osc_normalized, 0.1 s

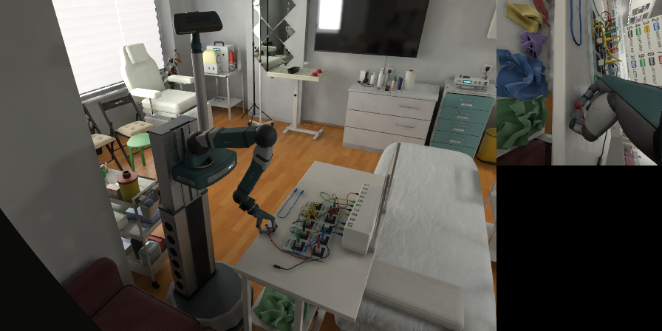R 405 57 848, 37 -36 -86, 70 72 0, 1, tips 18 35 104, 19 59 105, 6 43 70. Base. Camera 1026 -962 1915, -51 71 -49, 82 57 -3

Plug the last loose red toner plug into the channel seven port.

[-0.007, 0.002, -0.003, 0.104, 0.076, -0.138, 1.00, 0.000, 0.000, 0.000, 0.000, 0.000, 0.000, 0.000, 0.000, -0.011, 0.000, 0.000, 0.000]
